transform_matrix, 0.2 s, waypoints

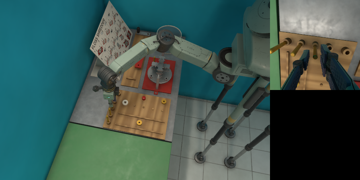R 795 244 895, 0 0 -100, 13 -99 0, 25. Base. Camera 534 832 2009, 11 -52 -84, -98 -21 0
matrix: 0.992 0.129 0.004 0.795 0.129 -0.992 0.004 0.244 0.004 -0.003 -1.000 0.895; gripper: 0.025
base: 0.000 0.000 0.000

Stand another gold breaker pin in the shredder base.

matrix: 0.991 0.132 0.004 0.795 0.132 -0.991 -0.002 0.243 0.003 0.003 -1.000 0.896; gripper: 0.000
base: 0.000 0.001 0.000
